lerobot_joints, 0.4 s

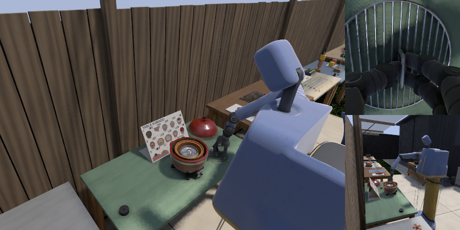R joints 77 72 -119 107 -39 -20 112, 587 -533 32, 20 2 -98, 97 9 20, 0, tips 0 -9 176, 15 9 178, -15 8 178. Torso joints 856. Base. Camera -162 720 1211, 62 -59 -51, -68 -74 3
{"j1.pos": 76.6, "j2.pos": 72.1, "j3.pos": -119.3, "j4.pos": 107.0, "j5.pos": -38.8, "j6.pos": -20.4, "j7.pos": 111.6, "grip.pos": 0, "thumb_x.pos": 0.0, "thumb_y.pos": -9.5, "thumb_z.pos": 176.5, "index_x.pos": 15.2, "index_y.pos": 8.9, "index_z.pos": 177.9, "middle_x.pos": -15.2, "middle_y.pos": 7.6, "middle_z.pos": 177.8, "t1.pos": 856.0, "forward.pos": 0.0, "left.pos": 0.0, "turn_left.pos": 0.0}

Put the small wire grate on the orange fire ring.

{"j1.pos": 77.0, "j2.pos": 72.5, "j3.pos": -119.0, "j4.pos": 107.5, "j5.pos": -39.5, "j6.pos": -20.5, "j7.pos": 111.7, "grip.pos": 0, "thumb_x.pos": 0.0, "thumb_y.pos": -5.1, "thumb_z.pos": 173.7, "index_x.pos": 15.2, "index_y.pos": 5.9, "index_z.pos": 176.2, "middle_x.pos": -15.2, "middle_y.pos": 5.1, "middle_z.pos": 176.2, "t1.pos": 856.2, "forward.pos": 0.0, "left.pos": 0.0, "turn_left.pos": 0.0}
